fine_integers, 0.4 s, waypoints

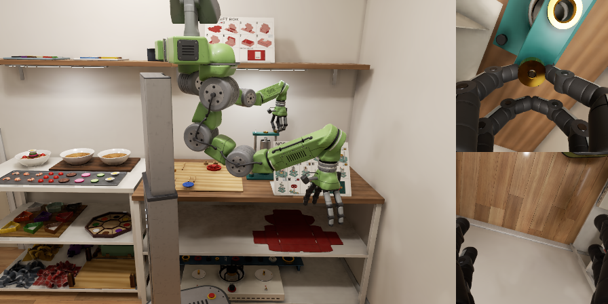R 379 -422 1014, 0 0 -100, 0 100 0, 126, tips 18 -74 147, 18 74 147, -18 74 147, -18 -74 147. L 660 455 1070, 0 1 -100, -15 99 1, 19, tips 19 17 145, 18 -18 145, -18 -5 141, -18 4 140. Base. Camera -233 -1230 1522, 31 90 -30, 95 -32 1
37874,-42214,101439,-1,-31394,-2,12610,1844,-7384,14667,1842,7366,14673,-1842,7366,14673,-1842,-7366,14673,66018,45502,107042,2434,-31313,-140,1947,1871,1728,14500,1842,-1819,14528,-1842,-462,14054,-1842,448,14037,0,0,0

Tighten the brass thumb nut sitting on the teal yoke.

37870,-42238,101430,-1,-31397,-14,12610,1844,-7381,14669,1842,7362,14675,-1842,7362,14675,-1842,-7362,14675,65525,43933,107108,-11981,-28968,-188,450,1839,-1913,12232,1842,3100,10897,-1842,2996,11395,-1842,-2921,11373,7,-11,1
